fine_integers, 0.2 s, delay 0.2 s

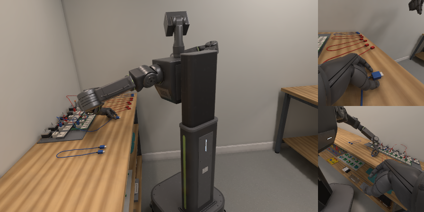R 331 -120 196, -45 14 -88, 29 96 0, 17, tips 12 19 105, 13 60 105, 5 36 63, -8 33 56, -18 32 50. L 382 301 12, -42 -56 -72, -80 60 0, 17, tips 13 -18 105, 13 -60 105, 6 -36 62, -9 -34 55, -18 -33 50. Base. Camera -782 702 526, 78 -51 -36, -57 -82 -6
33138,-12039,19598,-3939,-26228,-1019,1656,1246,1888,10474,1279,5967,10507,538,3641,6252,-837,3346,5565,-1769,3234,5002,38199,30118,1172,10826,-21582,4356,1704,1284,-1843,10496,1266,-5991,10527,567,-3623,6244,-857,-3376,5510,-1811,-3278,5005,0,0,0

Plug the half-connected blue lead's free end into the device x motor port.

33140,-12033,19592,-3938,-26226,-1023,1648,1270,1877,10474,1272,5965,10504,535,3644,6265,-843,3340,5567,-1741,3236,5001,38056,29914,1045,10836,-21631,4373,1080,1296,-2253,10403,1276,-5474,10521,564,-3630,6260,-863,-3371,5497,-1753,-3288,4943,13,-17,0
